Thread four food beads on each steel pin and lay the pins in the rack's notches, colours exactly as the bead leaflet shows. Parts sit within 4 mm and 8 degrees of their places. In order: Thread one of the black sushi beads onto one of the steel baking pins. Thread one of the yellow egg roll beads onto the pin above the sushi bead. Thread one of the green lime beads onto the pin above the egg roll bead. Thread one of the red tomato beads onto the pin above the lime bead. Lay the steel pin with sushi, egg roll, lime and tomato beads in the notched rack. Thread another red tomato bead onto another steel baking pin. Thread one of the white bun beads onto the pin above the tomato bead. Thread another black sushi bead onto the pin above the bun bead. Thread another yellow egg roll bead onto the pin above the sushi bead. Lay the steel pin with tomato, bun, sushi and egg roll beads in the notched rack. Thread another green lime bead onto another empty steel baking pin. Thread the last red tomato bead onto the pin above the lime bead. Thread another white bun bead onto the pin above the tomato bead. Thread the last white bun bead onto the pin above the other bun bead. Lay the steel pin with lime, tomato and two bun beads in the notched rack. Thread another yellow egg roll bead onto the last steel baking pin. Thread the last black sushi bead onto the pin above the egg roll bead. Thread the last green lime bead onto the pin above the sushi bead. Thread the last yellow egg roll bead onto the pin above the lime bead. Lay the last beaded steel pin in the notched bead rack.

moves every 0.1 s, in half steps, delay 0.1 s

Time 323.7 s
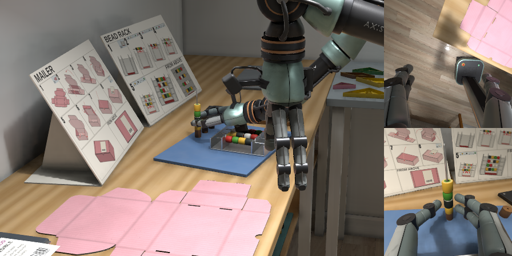C518 R502632670415527545547500588023t500479646i512520647m488520647e603555638 L530581466501600500492500600126t500575645i512426647m488426647e607542457

R504498501t500505500i500494500m500495500
Rt500505500i500494500m500495500
Rt500501500i500498499m500494500
Rt500504498i500496498m500498499
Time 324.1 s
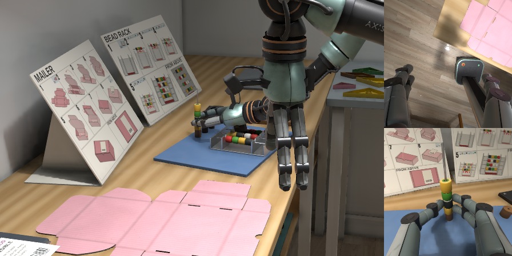C518 R502633670415527545547500588014t500484646i512515648m488515647e602555638 L530581466500600500492500600126t500575645i512426647m488426647e607542457

Rt500507497i500494497m500496498
Rt500511496i500492497m500494497
Rt500510496m500493497
R502496499
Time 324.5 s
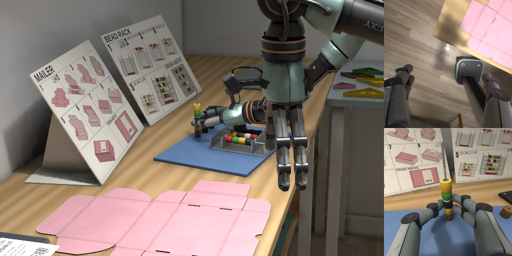C518 R502633670415527545547500588012t500485646i512514647m488514647e602555638 L530581466500600500492500600126t500575645i512426647m488426647e607542457

R502488499
R503476501
R501460502
R504452499499502503500
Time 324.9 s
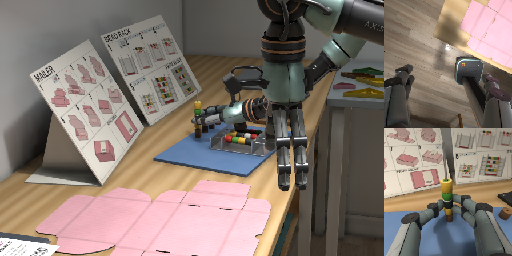C518 R502630670415528545547500588011t500485646i512514647m488514647e605555638 L530581466500600500492500600126t500575645i512426647m488426647e607542457

R513458495489510510500
R525470492477520519500
R524482490464530529500
R518492492455538536500
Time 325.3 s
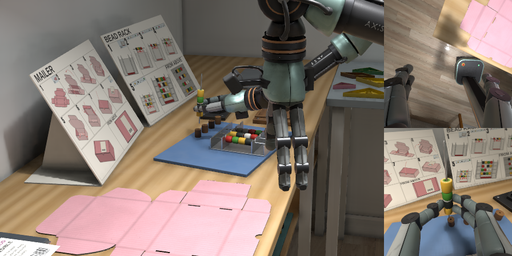C518 R505622669417526549553511584011t500485646i512514647m488514647e613554639 L530581466500600500492500600126t500575645i512426647m488426647e607542457

R514496493453540541500
R514498493455540543500
R515498495455540543500
R515496495456540545500
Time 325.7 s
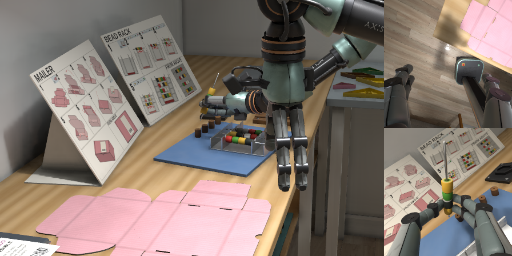C518 R508621668426522564564553556011t500485646i512514647m488514647e611555632 L530581466500600500492500600126t500575645i512426647m488426647e607542457

R517498494458540544500
R515496495458540544500
R515496495459540546500
R515498495461542547500
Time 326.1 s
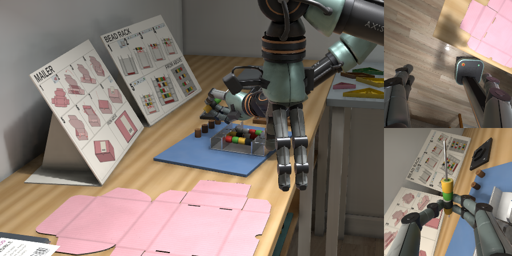C518 R512620667440523577551585515011t500486646i512514647m488514647e608556626 L530581466500600500492500600126t500575645i512426647m488426647e607542457

R515498495463542546500
R516498497464546542500
R516496497465552527500
R518494496463560510500
